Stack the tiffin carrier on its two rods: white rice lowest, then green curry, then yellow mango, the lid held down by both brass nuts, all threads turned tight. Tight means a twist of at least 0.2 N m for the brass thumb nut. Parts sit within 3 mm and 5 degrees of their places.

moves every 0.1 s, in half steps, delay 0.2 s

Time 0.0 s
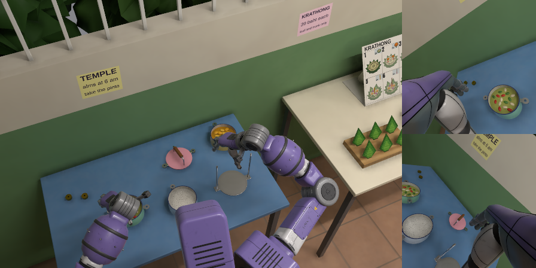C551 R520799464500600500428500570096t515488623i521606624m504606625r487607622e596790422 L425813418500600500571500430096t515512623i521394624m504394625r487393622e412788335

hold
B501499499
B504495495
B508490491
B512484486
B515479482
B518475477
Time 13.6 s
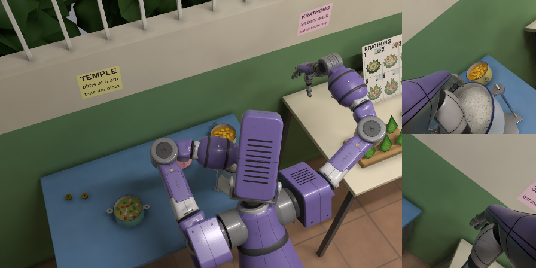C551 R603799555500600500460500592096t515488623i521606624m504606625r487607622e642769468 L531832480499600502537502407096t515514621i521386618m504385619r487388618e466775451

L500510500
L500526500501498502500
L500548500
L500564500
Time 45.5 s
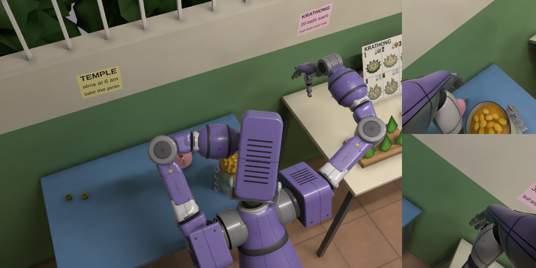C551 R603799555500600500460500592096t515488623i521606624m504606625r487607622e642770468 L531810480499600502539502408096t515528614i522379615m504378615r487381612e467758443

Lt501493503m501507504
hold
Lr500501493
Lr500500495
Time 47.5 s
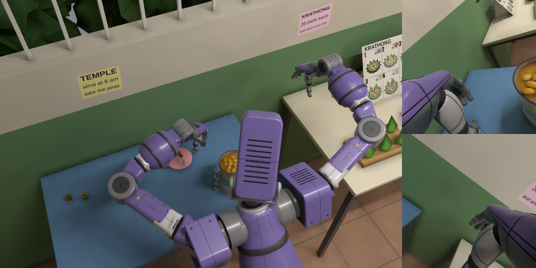C551 R603799555500600500460500592096t515488623i521606624m504606625r487607622e642770468 L493827501500600500455500411044t515482624i524423625m506425625r490460566e431789425

L431560539501548502500i500499500
L436556536501546502500
L450542527500536502500e520520527
L467530519500524500500
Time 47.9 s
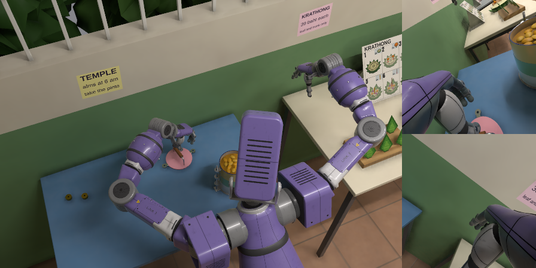C551 R603799555500600500460500592096t515488623i521606624m504606625r487607622e642770468 L478840509501600500428500431041t515481624i524425626m506425625r490460566e431801426

L483514510502512500500
hold
hold
hold
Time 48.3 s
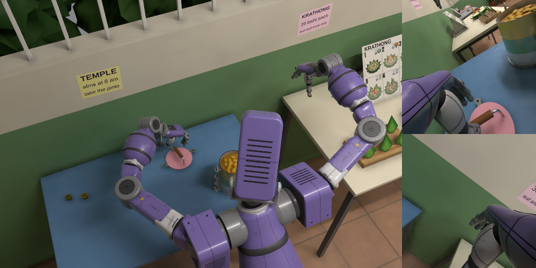C551 R603799555500600500460500592096t515488623i521606624m504606625r487607622e642770468 L470847513501600500416501446043t515482624i524424625m506425625r490460566e435804431

L500508500500500502500
L500520500
L500536500
L500544500
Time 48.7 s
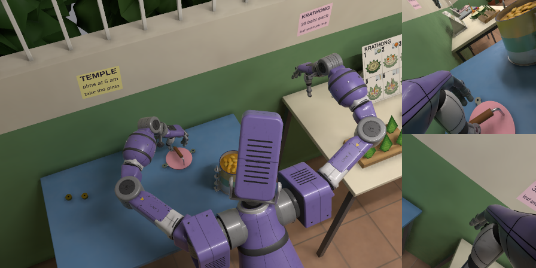C551 R603799555500600500460500592096t515488623i521606624m504606625r487607622e642770468 L470848513500600500416500446043t515482624i524424625m506425625r490460566e435804431

L500542500
L500528500
L500514500
hold
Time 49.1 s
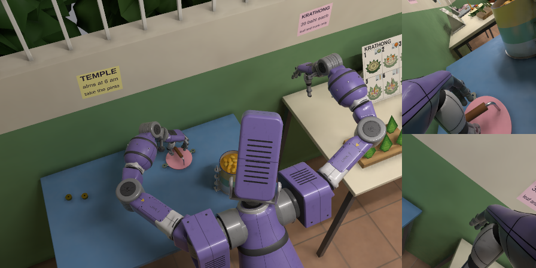C551 R603799555500600500460500592096t515488623i521606624m504606625r487607622e642770468 L470856513500600500416500446043t515482624i524424625m506425625r490460566e435808431

hold
Lt500498500i500502500m500502500
Lt500495500i500504500m500504500
Li500504500m500504500
Lt500496500i500504500m500504500
Lt500497500i500504500m500504500
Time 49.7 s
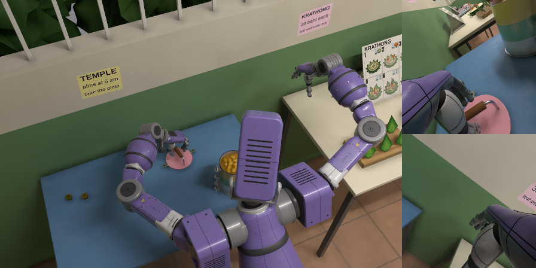C551 R603799555500600500460500592096t515488623i521606624m504606625r487607622e642770468 L470857513500600500416500446039t515480624i524426625m506426625r490460566e435809431

Lt500497500i500504500m500504500
Lt500497500i500504500m500504500
Lt500497500i500504500m500504500
Lt500497500i500504500m500504500
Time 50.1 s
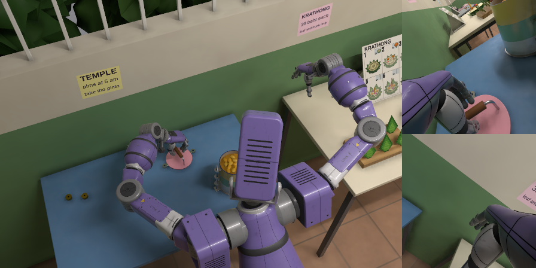C551 R603799555500600500460500592096t515488623i521606624m504606625r487607622e642770468 L470857513500600500416500446029t515475624i524431625m506432625r490460566e435809431

Lt500496500i500504500m500504500
Lt500496500i500504500m500504500
Lt500496500i500504500m500504500
Lt500496500i500504500m500504500
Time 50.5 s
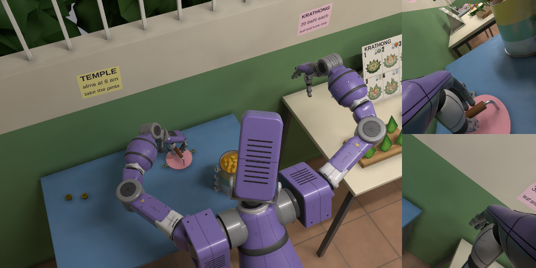C551 R603799555500600500460500592096t515488623i521606624m504606625r487607622e642770468 L470857513500600500416500446022t515472624i524436625m506436625r490460566e435809431

Lt500496500i500505500m500499500
Lt500499500i500501500m500501500
Lt501489497i499505498m500506498r500500498
Lt502478491i498511495m499511495r500500497
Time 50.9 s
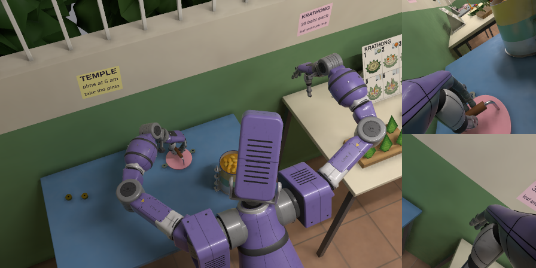C551 R603799555500600500460500592096t515488623i521606624m504606625r487607622e642770468 L470856513500600500416500446014t515468625i524440626m506439625r490460566e435809431

Lt503471487i497515494m499514493r500500497
Lr500500497
Li497515494m500514493r500500497
Lt503472488r500500497
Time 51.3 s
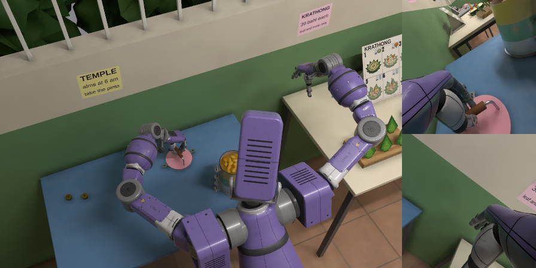C551 R603799555500600500460500592096t515488623i521606624m504606625r487607622e642770468 L470857513500600500416500446010t515466624i523441625m506441625r490460563e435809431

Lr500500497
hold
Lr500499497
L500492500
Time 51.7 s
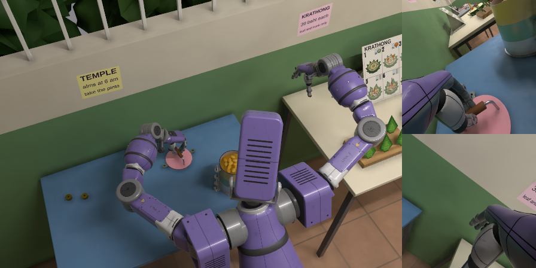C551 R603799555500600500460500592096t515488623i521606624m504606625r487607622e642770468 L470857513500600500416500446010t515466624i522441625m508441625r490460559e435809431

L502480500
L509456496r500499499
L519436490e493464494
L536418480500504500500
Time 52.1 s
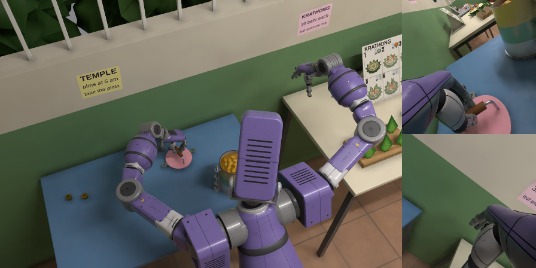C551 R603799555500600500460500592096t515488623i521606624m504606625r487607622e642770468 L470854513500600500416500446010t515466624i522441625m508441625r490459557e435809431

L548412472500506500500i499515494r500499499
L557408469500506500500
L557410469500504500500
L557410469500506500500e507452506
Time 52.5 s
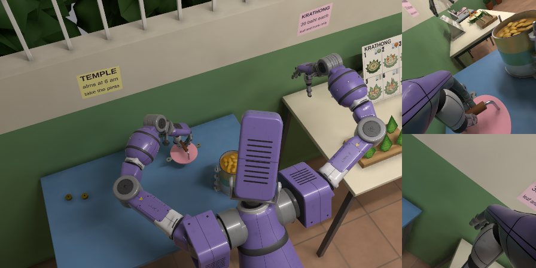C551 R603799555500600500460500592096t515488623i521606624m504606625r487607622e642770468 L478837509499600500414500449010t515466624i524441625m508441625r490457556e434801430

L559408469498506500500e509448504
L561410468498506500500e511452507
L564420466500506500500e515456508
L573434460500508498500e516462510
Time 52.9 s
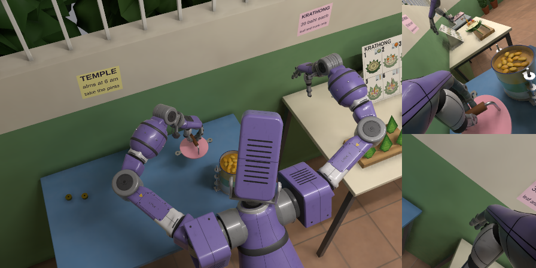C551 R603799555500600500460500592096t515488623i521606624m504606625r487607622e642770468 L490819502499600500412499452010t515466624i525442625m508441625r490457556e435791430

L583450454500508498500e516468510
L590474450498508500500t504472487i497513495m497515493e518476512
L595494449498508500500e521482517
L595508449498508500500e520490519
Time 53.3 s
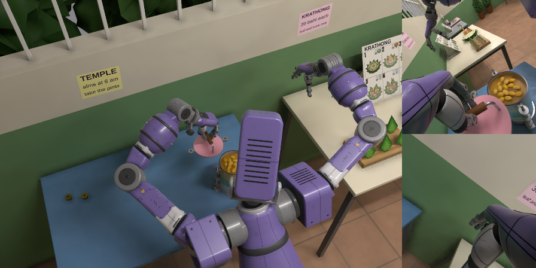C551 R603799555500600500460500592096t515488623i521606624m504606625r487607622e642770468 L504807495500600501410500456010t515466624i525442625m508441625r490457556e438784432

L590508452500508498500e522488520
L567508463500506498500e519488515
L543506475
L522502487500502500500
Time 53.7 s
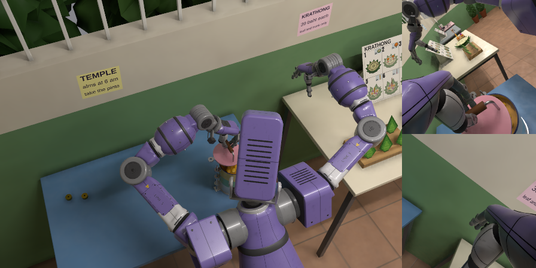C551 R603799555500600500460500592096t515488623i521606624m504606625r487607622e642770468 L525808484499600500408500461010t516466624i524441625m506441625r490457556e443780436

Lt504472488i497515494m499514493
L500500500
hold
L500502502500500498500
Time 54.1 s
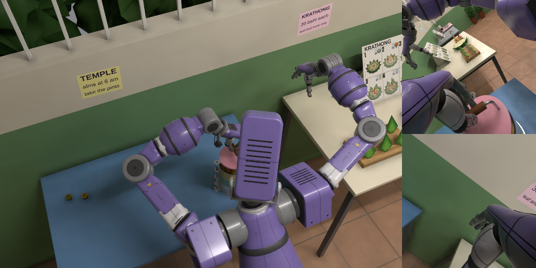C551 R603799555500600500460500592096t515488623i521606624m504606625r487607622e642770468 L529808481499600500407499462010t516466624i524441625m505441625r490457556e445779438

L500510500503500497500
L500522498505500497500
L500528498
L500526500500500498500
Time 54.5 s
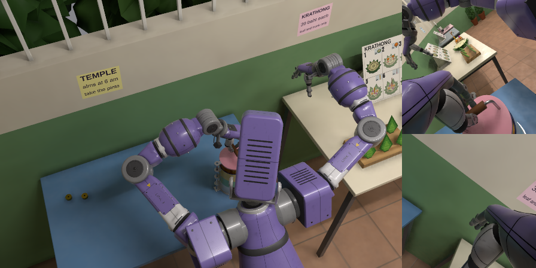C551 R603799555500600500460500592096t515488623i521606624m504606625r487607622e642770468 L529810481501600502407501463010t516466624i525441625m505442625r490457556e444780438

L500524500
L498522500
L496522499
L496520499
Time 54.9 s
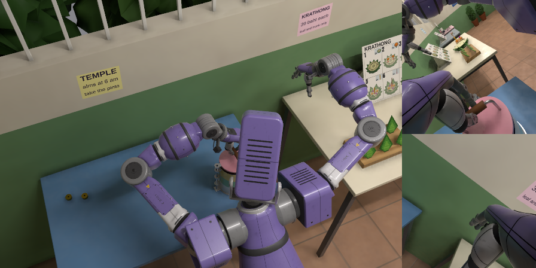C551 R603799555500600500460500592096t515488623i521606624m504606625r487607622e642770468 L530814481502600503407503463010t516465624i525440625m505441625r490457556e443783437

L496520499t502474488i496517493
Lt502473488i496516494
hold
hold
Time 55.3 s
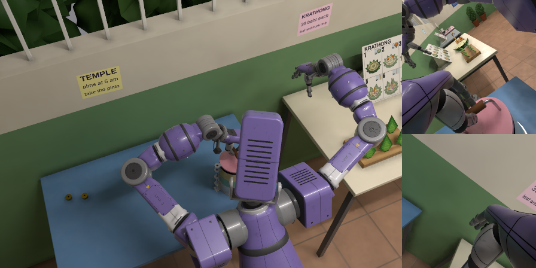C551 R603799555500600500460500592096t515488623i521606624m504606625r487607622e642770468 L530815481503600503407504462010t516465623i524440625m505440625r490457556e442784437

L496510499
L494502499
L494494499500500498500
L494486499503502495500
L494482499506502493500
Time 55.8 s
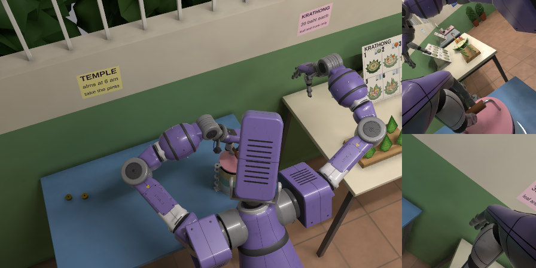C551 R603799555500600500460500592096t515488623i521606624m504606625r487607622e642770468 L530815481502600503407503463010t516464623i523439626m505440625r490457556e443784438

L496484501506502491500
L498490501
hold
hold
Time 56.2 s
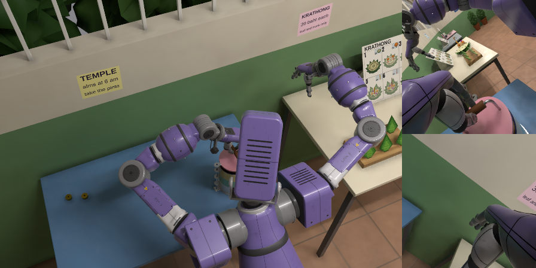C551 R603799555500600500460500592096t515488623i521606624m504606625r487607622e642770468 L529812481507600506407509464010t516464623i523440626m505440625r490457556e441785436

L500500498501502496500
L499502496503504495500
hold
hold
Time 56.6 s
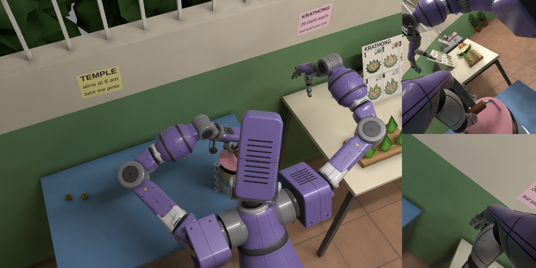C551 R603799555500600500460500592096t515488623i521606624m504606625r487607622e642770468 L529812481509599507407511465010t516464623i523440626m505441625r490457556e440786435

hold
L500504500e500494498
L500508500
L500512500
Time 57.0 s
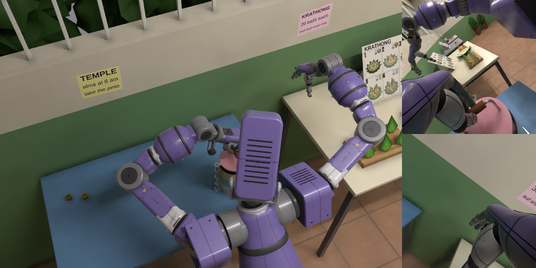C551 R603799555500600500460500592096t515488623i521606624m504606625r487607622e642770468 L529812481510599508407512466010t516464623i523440626m505441625r490457556e439787435

L500514500
L500516500
L500514500
L500512498500502500500
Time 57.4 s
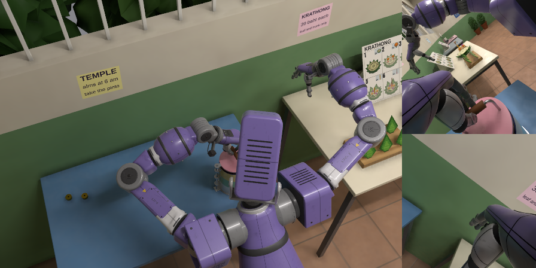C551 R603799555500600500460500592096t515488623i521606624m504606625r487607622e642770468 L529814481510599508407512466010t516464623i523440626m505441625r490457556e439787434

L500510498
hold
hold
hold
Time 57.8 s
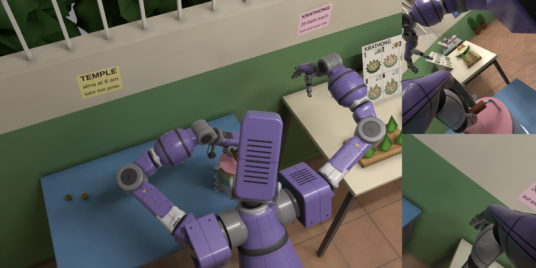C551 R603799555500600500460500592096t515488623i521606624m504606625r487607622e642770468 L529817481510599508407512467010t516464623i523440626m505441625r490457556e439789435

Lt501486495i499508497m501508497
Lt499500500i500501500m500501500
Lt500501500i500499500m500499500
Lt500501500i500498500m499498500
Lt500501500i500498500m500498500
Lt500502500i500497500m500497500
Lt500508500i500494500m500494500r500501504
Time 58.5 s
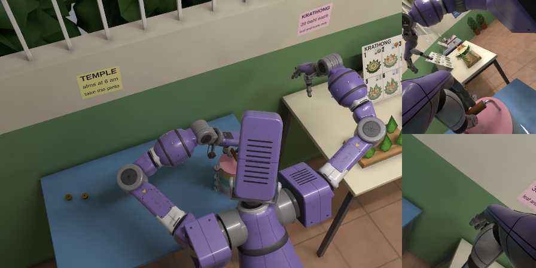C551 R603799555500600500460500592096t515488623i521606624m504606625r487607622e642770468 L529817481510599508406512467014t516467624i523437626m505438626r490457556e439789435

Lm501494499r500502506
Lt499505500r500503507
Lr500501505
Lm501500500r500500504
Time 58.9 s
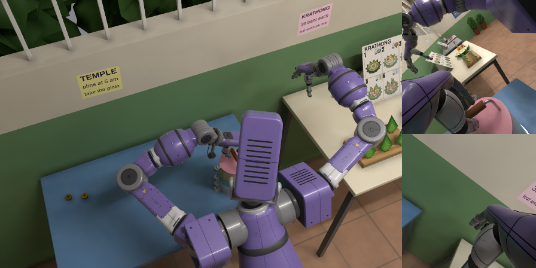C551 R603799555500600500460500592096t515488623i521606624m504606625r487607622e642770468 L529817481510599508406512467027t516474624i523432626m505432625r490459560e439789435

hold
Lr500500502
hold
hold
L500484500t500504500i500496499m500495500
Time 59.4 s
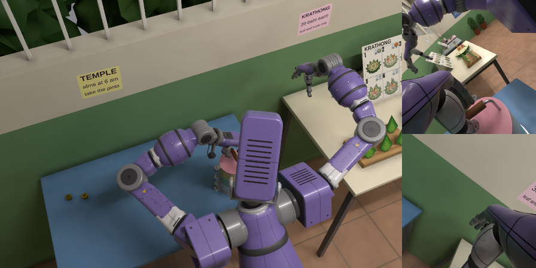C551 R603799555500600500460500592096t515488623i521606624m504606625r487607622e642770468 L529817481510599508406512467028t515475624i523431626m506432625r490460566e439789435

L494468501500498500500
L467456498500488500500
L437454495500476502500e469472451
L412460491498466501500e455476430
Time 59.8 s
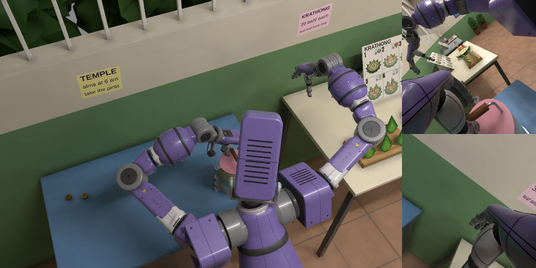C551 R603799555500600500460500592096t515488623i521606624m504606625r487607622e642770468 L528813481510599508407512466036t515478624i523428625m506428625r490460566e439787434

L398472490498462501500e452486418
L389482490498460501500e455498415
L389484490498458501500e461498414
L389492490498458501500
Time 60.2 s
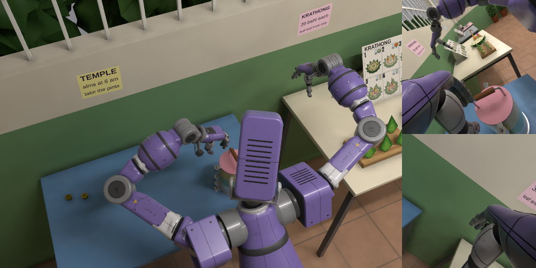C551 R603799555500600500460500592096t515488623i521606624m504606625r487607622e642770468 L509806479507599509418511444037t515479624i523427625m506427625r490460566e431783421

L389496490498458501500
L391506490498460501500
L389514492498460501500
L391526490498460501500
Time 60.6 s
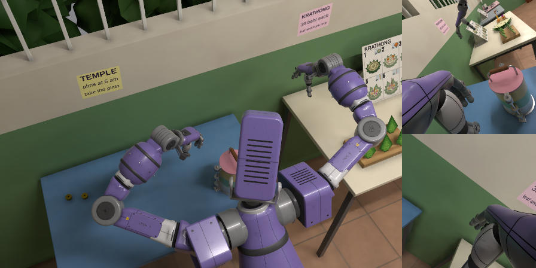C551 R603799555500600500460500592096t515488623i521606624m504606625r487607622e642770468 L486804477505599509438510422037t515479624i523427625m506427625r490460566e423785404

L395532491498460501500e491516434
L397540492496460501500
L399542492498462500500
L397546492498462500500
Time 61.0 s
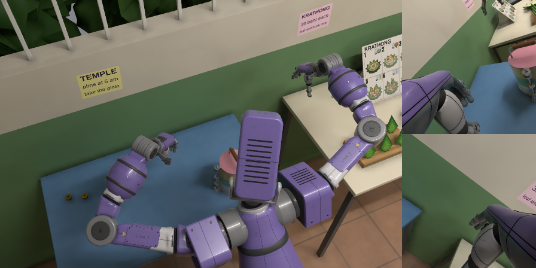C551 R603799555500600500460500592096t515488623i521606624m504606625r487607622e642770468 L464810475502600508463508408037t515479624i523427625m506427625r490460566e420789389

L397546492498462500500
L401546491498462500500
L399546492498462501500
L401544493498462501500
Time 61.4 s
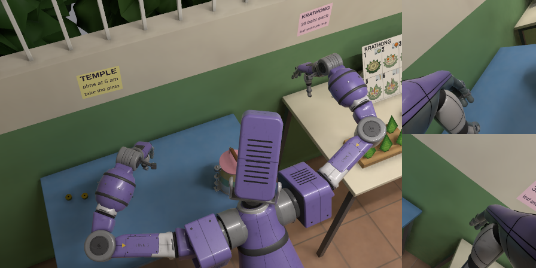C551 R603799555500600500460500592096t515488623i521606624m504606625r487607622e642770468 L442819473501600507490507401037t515479624i523427625m506427625r490460566e420794378

L399544492498462500500
L401544491498462500500
L400544490498462500500
L397546492498460500500
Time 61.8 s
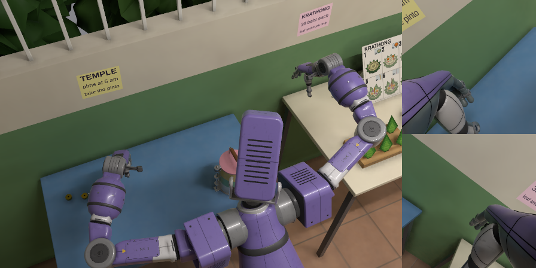C551 R603799555500600500460500592096t515488623i521606624m504606625r487607622e642770468 L421829471500600505517505402037t515479624i523427625m506427625r490460566e420797372

L399544492498462500500
L401544493498462500500e498502510
L401544493498462501500e496500516
L399546492498462501500e497502522
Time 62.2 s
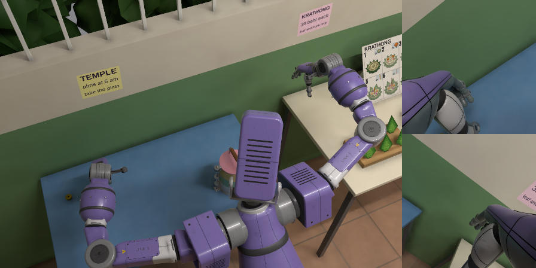C551 R603799555500600500460500592096t515488623i521606624m504606625r487607622e642770468 L400838469500600503544503410037t515479624i523427625m506427625r490460566e420799371

L399546492498462500500e497508528
L399544492498462500500e495504538
L399544494500462502500e498508543
L401542494500462502500e498510553
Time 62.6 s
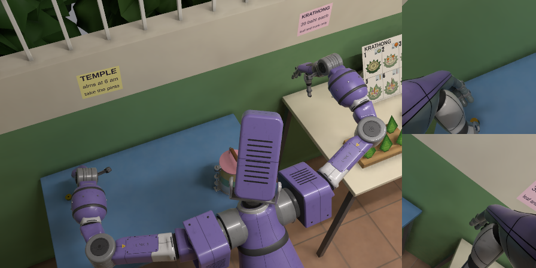C551 R603799555500600500460500592096t515488623i521606624m504606625r487607622e642770468 L379848467500600501567501425037t515479624i523427625m506427625r490460566e420800375

L407542494498464500500
L429532495498472500500
L453520499500482502500
L479508501
